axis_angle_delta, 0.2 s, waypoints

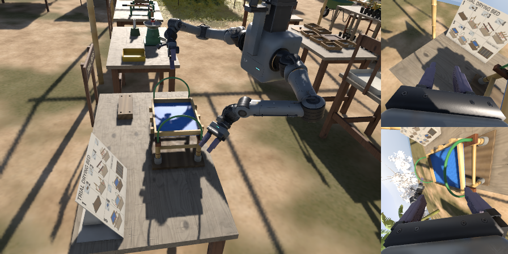R 485 -285 411, 19 78 -60, -14 -58 -80, 94. L 564 390 272, 76 27 -59, 34 -94 0, 42. Base. Camera 1061 1250 1079, -35 -74 -58, -92 39 6

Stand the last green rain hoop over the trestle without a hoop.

done
